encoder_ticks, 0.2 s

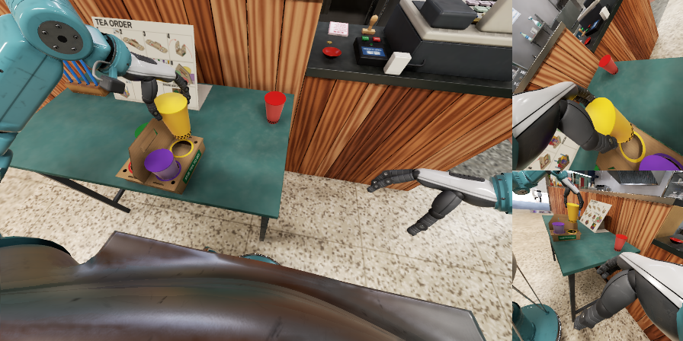R joints 6 41 22 129 93 -98 3, 324 -254 173, -33 41 -85, 77 64 0, 91, tips 15 -7 124, 21 100 125, 4 100 125. L joints 53 64 -25 125 69 -88 18, 464 299 236, 0 10 -100, -90 43 5, 69, tips 16 -6 124, 21 -90 125, 4 -90 125. Torso joints 274. Base. Camera 148 13 532, 50 10 -86, 20 -98 0
2113,2512,2294,3518,3111,936,2079,91,15,-7,124,21,100,125,4,100,125,2648,2772,1765,3467,2838,1051,2249,69,16,-6,124,21,-90,125,4,-90,125,274,0,0,2048

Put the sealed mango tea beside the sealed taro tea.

2111,2511,2295,3517,3110,936,2077,92,15,-6,124,21,100,125,4,100,125,2544,2814,1783,3454,2826,1143,2159,54,18,-33,121,20,-68,124,4,-83,124,274,0,0,2048
